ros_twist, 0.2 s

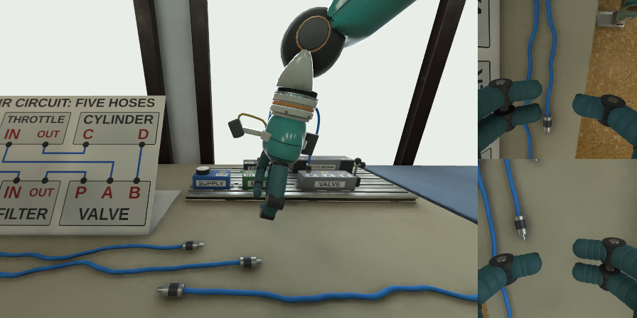R 442 -35 79, 3 21 -98, 100 -7 2, 25, tips 0 -22 130, 12 20 131, -12 20 131. L 363 389 96, 1 -19 -98, -100 -5 0, 25, tips 0 21 129, 12 -20 131, -12 -20 131. Base. Camera 200 1 232, 96 2 -28, 2 -100 0

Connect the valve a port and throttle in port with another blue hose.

right_twist: {linear: {x: -0.109, y: 0.088, z: -0.014}, angular: {x: -0.58, y: 0.04, z: 0.25}}
right_gripper: {position: 0.024}
right_thumb: {thumb_x: 0.000, thumb_y: 0.000, thumb_z: 0.000}
right_index: {index_x: 0.000, index_y: 0.000, index_z: 0.000}
right_middle: {middle_x: 0.000, middle_y: 0.000, middle_z: 0.000}
left_twist: {linear: {x: 0.008, y: 0.219, z: -0.053}, angular: {x: 0.67, y: 0.05, z: -0.04}}
left_gripper: {position: 0.025}
left_thumb: {thumb_x: 0.000, thumb_y: 0.000, thumb_z: 0.000}
left_index: {index_x: 0.000, index_y: 0.000, index_z: 0.000}
left_middle: {middle_x: 0.000, middle_y: 0.000, middle_z: 0.000}
cmd_vel: {linear: {x: 0.000, y: 0.000}, angular: {z: 0.00}}
